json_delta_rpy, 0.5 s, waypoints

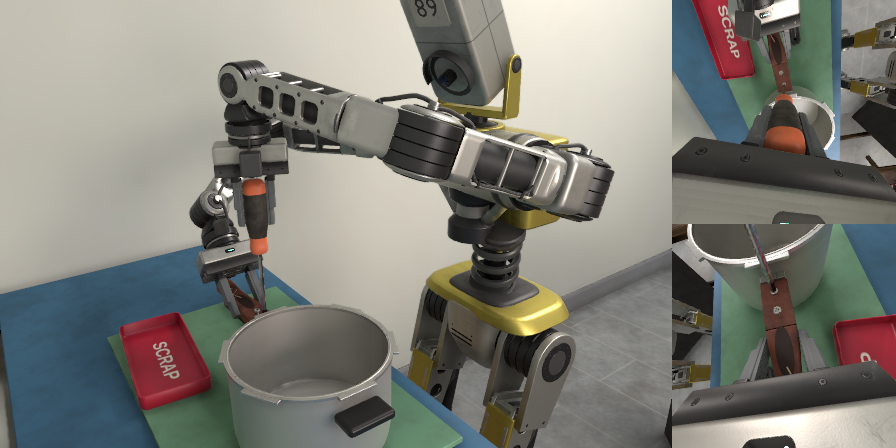R 458 -127 123, -2 71 -71, 100 3 0, 40. L 455 -53 319, 0 0 -100, -91 40 0, 35. Base. Camera 766 728 611, -47 -81 -35, -86 52 -3

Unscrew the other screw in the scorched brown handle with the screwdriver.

{"right": {"position": {"x": -0.1, "y": -0.1, "z": 1.1}, "rotation": {"roll": 0.3, "pitch": -0.1, "yaw": -0.3}, "grip": 0.27}, "left": {"position": {"x": 0.2, "y": 0.0, "z": -0.6}, "rotation": {"roll": 0.4, "pitch": 0.0, "yaw": 67.6}, "grip": 0.23}}
